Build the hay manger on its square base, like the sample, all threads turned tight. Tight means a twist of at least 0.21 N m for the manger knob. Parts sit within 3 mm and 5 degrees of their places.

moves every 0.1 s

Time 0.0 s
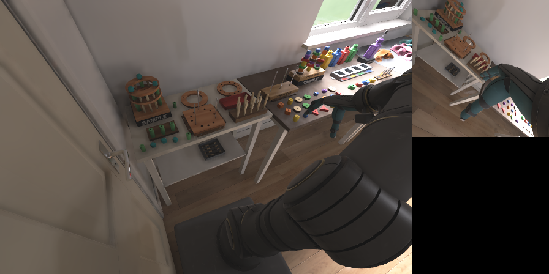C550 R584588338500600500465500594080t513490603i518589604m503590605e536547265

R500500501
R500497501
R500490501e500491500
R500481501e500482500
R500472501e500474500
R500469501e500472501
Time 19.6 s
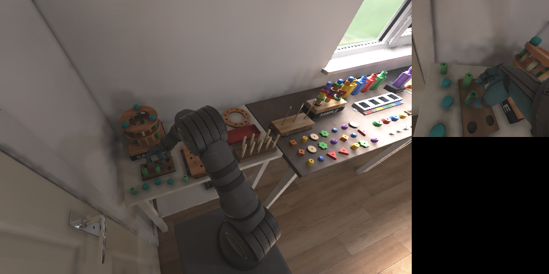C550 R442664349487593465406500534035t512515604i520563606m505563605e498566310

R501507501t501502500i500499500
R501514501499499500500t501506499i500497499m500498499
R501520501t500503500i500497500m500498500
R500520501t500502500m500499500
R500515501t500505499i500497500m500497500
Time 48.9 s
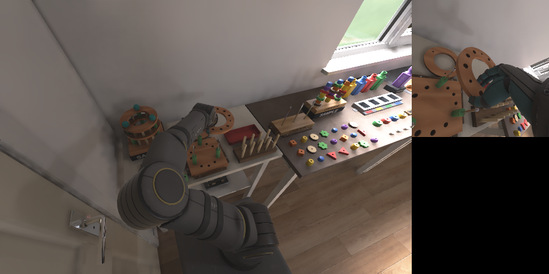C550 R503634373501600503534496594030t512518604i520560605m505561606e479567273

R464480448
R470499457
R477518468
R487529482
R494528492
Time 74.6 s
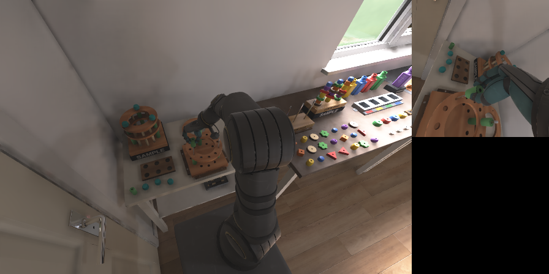C550 R486635359500600500401500517013t513525604i520550605m506552606e519549290

hold
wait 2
R500501500501500500500
R500501500503500500500
R500501499504500500500
R500501499505500500500
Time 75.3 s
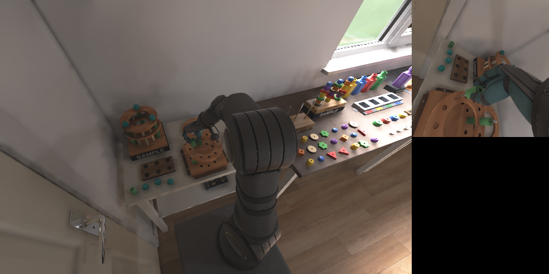C550 R486635359500600503401499517013t513525604i520550605m506552606e519549289

R500503499
R500504500
R500506501
R500506501
R500506501
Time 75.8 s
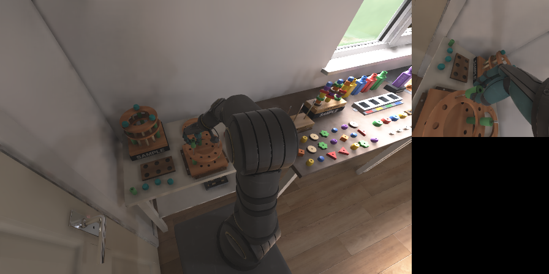C550 R486637358500600506401499517013t513525604i520550605m506552606e519548289

R500505500
R500504500
hold
hold
hold
R501509501
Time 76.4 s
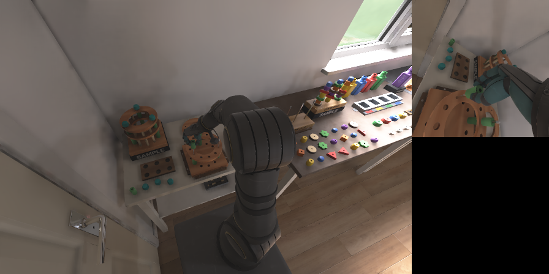C550 R486639358500600506401499517013t513525604i520550605m506552606e519549290

R501518501
R501530501
R500535500
R501532500
R501525500
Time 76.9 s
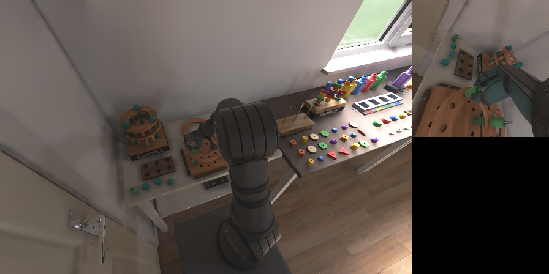C550 R486649358500600505401499517013t513525604i520550605m506552606e515551296

R501514500e492505508
hold
Rt502512497i499497499m499493496
hold
hold
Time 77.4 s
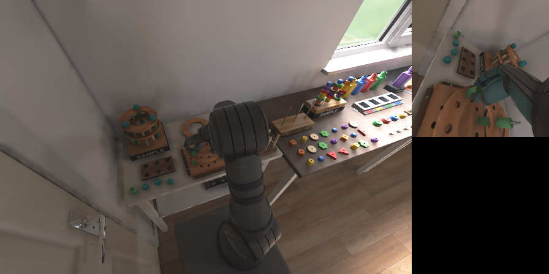C550 R486653358500600506401499517013t513525604i520550605m505552605e513553298

Rt500508498m500494498
R500500501t500503500i500499500m500498500
Rt500499500i500501500m500501500
Rt500499500m500501500
Rt500498500i500502500m500502500
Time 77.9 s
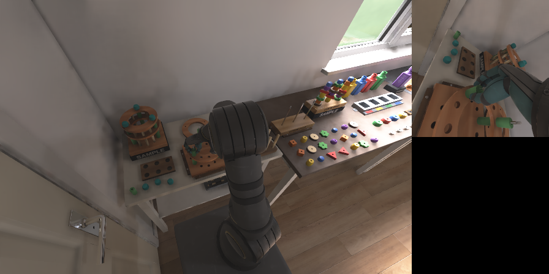C550 R486653358500600506401499517017t513523605i520552605m505554605e513553298

Rt500498500i500502500m500502500
Rt500495500i500507500m500506500
Rt500494500i500509500m500507500
hold
Rt499497500
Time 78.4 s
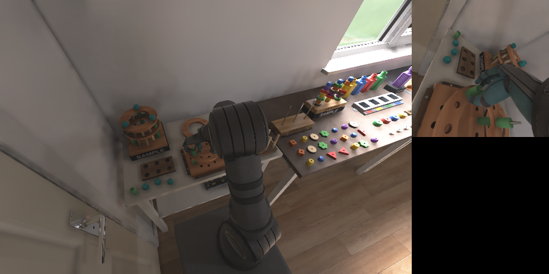C550 R486653358500600506401499517030t513518605i520561605m505561606e513553298

hold
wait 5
R500498500
R500491500
R497483498i500501500m500501500
R485480492
